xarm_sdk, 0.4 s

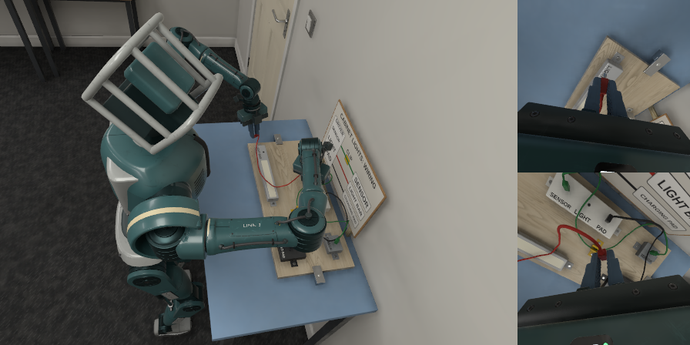R 522 17 189, 29 2 -96, 71 -68 20, 12. L 386 331 120, 16 -17 -97, 94 33 10, 12. Base. Camera 87 -602 1129, 22 58 -79, 97 -19 13
right.set_servo_cartesian([521.6, 16.5, 188.7, 168.2, -12.0, 48.9])
right.set_gripper_position(91)
left.set_servo_cartesian([386.3, 330.5, 119.9, 174.1, 12.1, 108.1])
left.set_gripper_position(91)
base.move(0.0, 0.0, 0.0)

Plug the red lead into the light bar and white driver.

right.set_servo_cartesian([576.4, 72.7, 171.4, 171.2, -26.9, 40.3])
right.set_gripper_position(0)
left.set_servo_cartesian([414.1, 311.9, 113.7, 175.5, 26.4, 111.8])
left.set_gripper_position(0)
base.move(-0.1, 0.0, 0.0)
